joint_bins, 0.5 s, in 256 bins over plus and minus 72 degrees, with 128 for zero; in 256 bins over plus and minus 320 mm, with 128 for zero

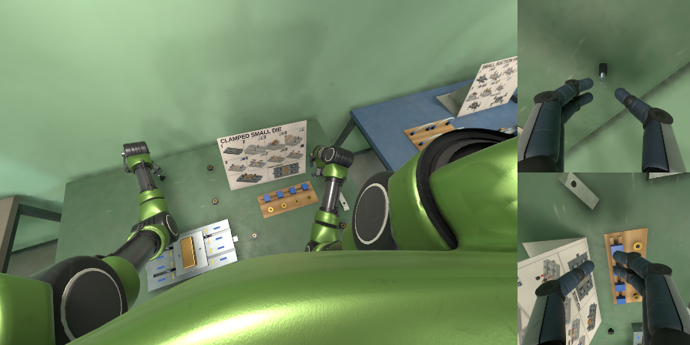R joints 30 -13 118 20 -70 150, 410 -367 152, 0 0 -100, -100 0 0, 26, tips 0 -22 145, 12 21 147, -12 21 146. L joints 14 21 71 -21 -57 -146, 631 388 106, -1 0 -100, 75 66 0, 30, tips 0 24 146, 12 -23 147, -12 -23 146. Torso joints 814. Base. Camera 94 -15 938, 42 -11 -90, -25 -97 0

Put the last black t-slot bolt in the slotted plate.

128 128 128 128 128 128 53 128 128 128 128 128 128 128 128 128 127 129 120 121 133 139 47 128 127 128 128 129 128 128 129 128 128 128 128 128
